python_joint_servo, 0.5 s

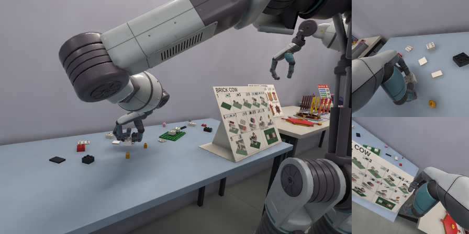R joints 83 56 -69 117 -104 79 -158, 593 -178 382, -17 -14 -98, 78 59 -22, 45, tips 21 26 153, 30 90 155, 5 91 154. L joints -18 58 1 115 17 -93 114, 362 603 35, 1 -1 -100, 0 -100 1, 13, tips 25 -34 133, 26 -80 135, 9 -54 83. Torso joints 558. Base. Camera -554 477 394, 97 -8 -24, -6 -99 9
right.servo_j([1.456, 0.972, -1.200, 2.045, -1.812, 1.371, -2.755])
right.gripper.move(0.045)
right.move_thumb(0.021, 0.026, 0.153)
right.move_index(0.030, 0.090, 0.155)
right.move_middle(0.005, 0.091, 0.154)
left.servo_j([-0.307, 1.013, 0.012, 2.011, 0.298, -1.615, 1.987])
left.gripper.move(0.013)
left.move_thumb(0.025, -0.034, 0.133)
left.move_index(0.026, -0.080, 0.135)
left.move_middle(0.009, -0.054, 0.083)
torso.move(0.558)
base.move(0.000, 0.000, 0.000)

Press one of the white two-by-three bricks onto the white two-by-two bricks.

right.servo_j([1.461, 0.973, -1.197, 2.048, -1.811, 1.373, -2.753])
right.move_middle(0.006, 0.091, 0.154)
left.servo_j([0.084, 0.921, -0.272, 1.982, 0.225, -1.717, 1.827])
left.gripper.move(0.000)
left.move_thumb(0.026, -0.047, 0.127)
left.move_index(0.029, -0.064, 0.128)
left.move_middle(0.009, -0.055, 0.079)
torso.move(0.556)
